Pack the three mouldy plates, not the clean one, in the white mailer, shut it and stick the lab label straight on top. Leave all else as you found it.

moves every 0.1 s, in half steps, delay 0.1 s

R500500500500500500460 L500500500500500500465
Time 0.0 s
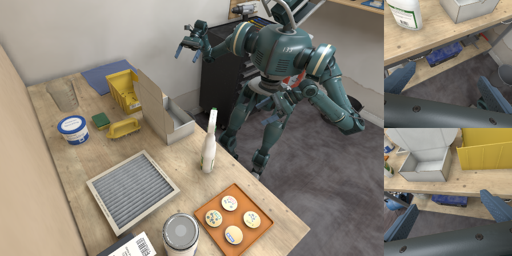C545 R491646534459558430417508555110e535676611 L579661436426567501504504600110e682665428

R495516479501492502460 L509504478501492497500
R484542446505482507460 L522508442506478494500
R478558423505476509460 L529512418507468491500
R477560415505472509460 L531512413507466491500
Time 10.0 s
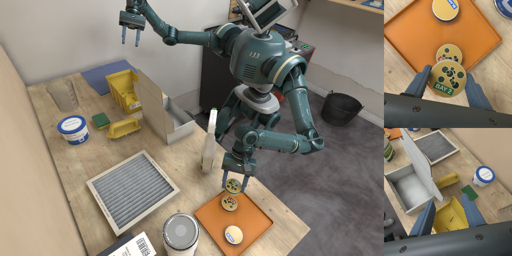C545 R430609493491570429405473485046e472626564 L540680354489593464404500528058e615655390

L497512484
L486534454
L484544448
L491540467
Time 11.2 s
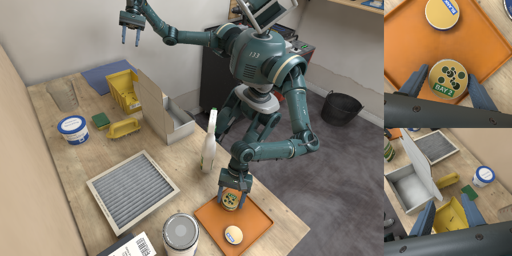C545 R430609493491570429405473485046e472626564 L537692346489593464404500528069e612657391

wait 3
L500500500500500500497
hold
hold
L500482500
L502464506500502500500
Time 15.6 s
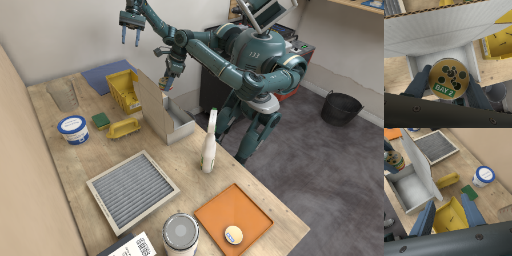C545 R430609493491570429405473485046e472627564 L473636452463593493482500598058e552610416

R500512500e500512500 L500512500e501512497
R500528500e501526502 L500526500e501526497
R500540500e499538504 L500540500e501536497
R500542500e501540504 L499542498e501538497
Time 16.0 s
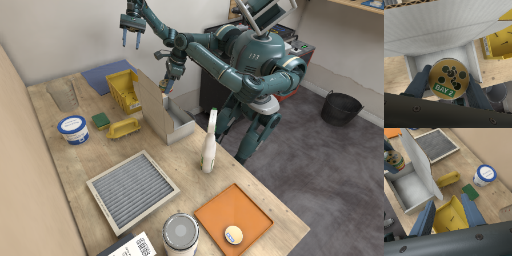C545 R430614492491570429405473485046e472630564 L473640452463593493482500598058e552613415

R500534500e500534500 L500536500e502534499
R500536500e500536500 L500536500e502536499
R500538500e500538500 L500536500e500538500
R500536500e500536500 L500536500e500536500
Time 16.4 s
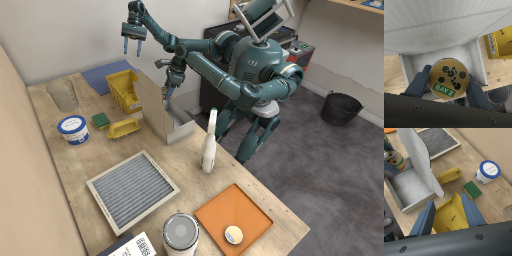C545 R430622493491570429405473485046e472638564 L473649452463593493481500598058e552621415

R500534500e500536500 L500534500e502536499
R500538500e500538500 L500536500e502538499
R500540500e500540500 L500538500e500540500
R500536500e500536500 L500536500e500538500
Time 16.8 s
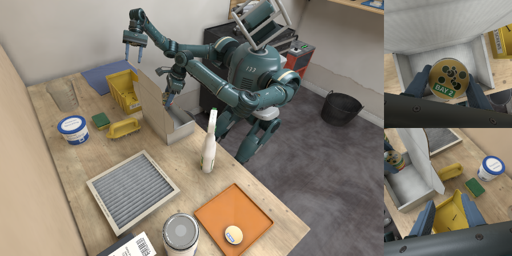C545 R430631493491570429405473485046e472646564 L473658452463593493482500598058e552629415

R500536500e500536500 L501536502e502536499
R500532500e499534496 L500532500e501534502
R500520500e500522494 L500520500e501526502
hold
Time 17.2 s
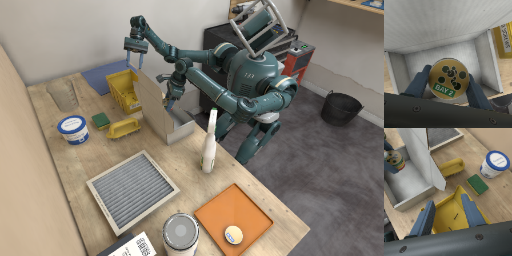C545 R430638493491570429405473485046e472655564 L473665452463593493481500598058e552638415

hold
hold
hold
hold
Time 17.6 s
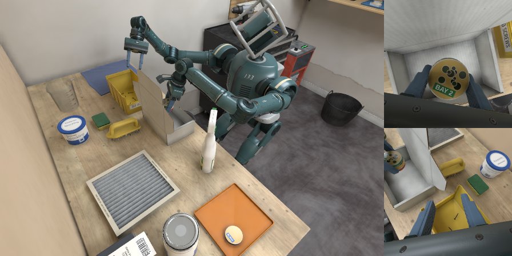C545 R430638492491570429405473485046e472655564 L473665452463593493482500598058e552639416

hold
L494544496
L489590493
L487608492
L487600492500498500500
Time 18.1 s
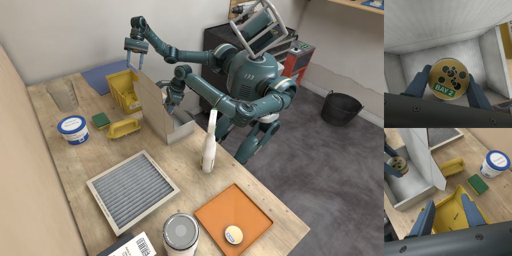C545 R430638493491570429405473485046e472655564 L472675452463593493482500598058e552644414

L492578496
L497552499501500502514
L500524500
L500508500500500500500
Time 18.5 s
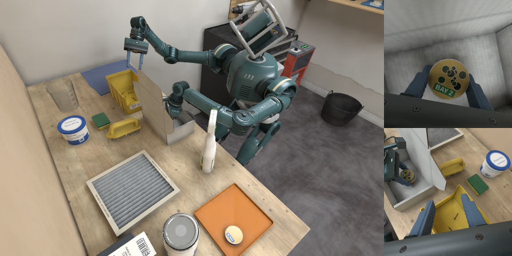C545 R430638493491570429405473485046e472655564 L470692451463593493481500598061e552653413

hold
hold
hold
R502508489 L509462501
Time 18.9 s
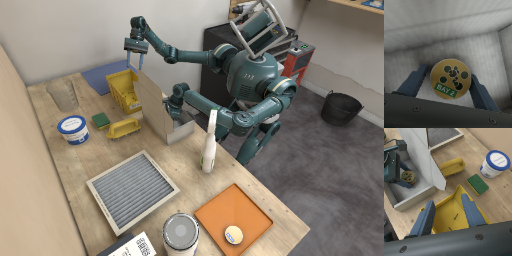C545 R430638492491570429405473485046e472655564 L470693451463593493481500598072e552653413

R503516478 L518424504
R506520475500498500500 L523408505
R506520475 L522412501500502500474
R503522473 L525416487496512501500
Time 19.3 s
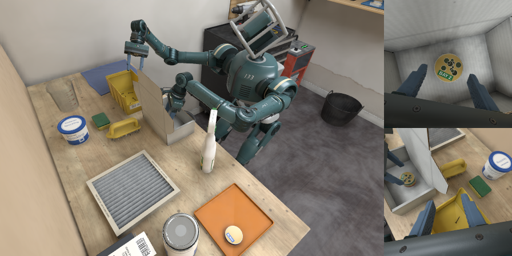C545 R431641488492570429405473484046e472657562 L474678451463592493481500598071e553647412

R503520473500498500500 L530418471491524503500
R506518475 L530424453489530506500
R505518477 L531432443489530506500
R503512484 L533438438489530504500
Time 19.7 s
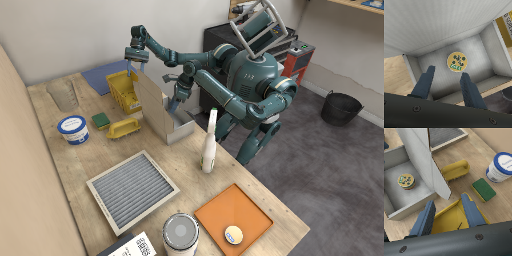C545 R432646482493570429405473483046e472659560 L480660444458591494499506600046e559639408

L533438436489530504500
L530440433489528506500
L524444428489528506500
L514450423489530506500
